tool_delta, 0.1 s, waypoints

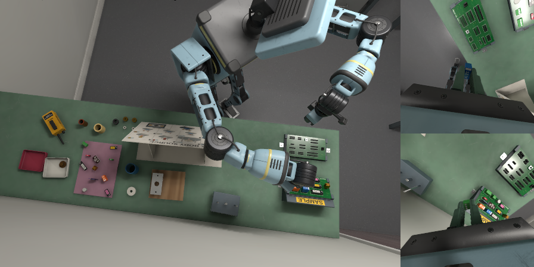R 350 1073 58, -1 100 0, 71 1 71, 13. L 476 1068 316, 0 100 0, -76 -1 -65, 13. Base. Camera 1302, 0 97 23, 100 0 0

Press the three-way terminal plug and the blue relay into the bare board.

R500500500500500499487 L514508499500500490487 B500500500
